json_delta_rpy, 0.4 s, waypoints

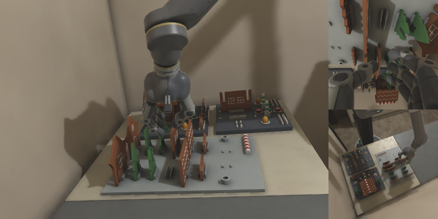R 718 35 147, 12 -44 -89, 99 0 13, 17, tips 0 -21 176, 30 19 178, 0 19 178, -30 19 178. Base. Camera 650 856 446, 9 -95 -30, -99 -5 -13

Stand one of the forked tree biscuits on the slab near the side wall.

{"arm": {"position": {"x": 50.1, "y": 43.6, "z": -20.7}, "rotation": {"roll": -4.1, "pitch": -0.6, "yaw": -1.7}, "thumb": {"thumb_x": 0.0, "thumb_y": -0.7, "thumb_z": -0.4}, "index": {"index_x": 0.0, "index_y": 0.3, "index_z": 0.1}, "middle": {"middle_x": 0.0, "middle_y": -0.2, "middle_z": -0.4}, "ring": {"ring_x": 0.0, "ring_y": 0.3, "ring_z": 0.1}}}
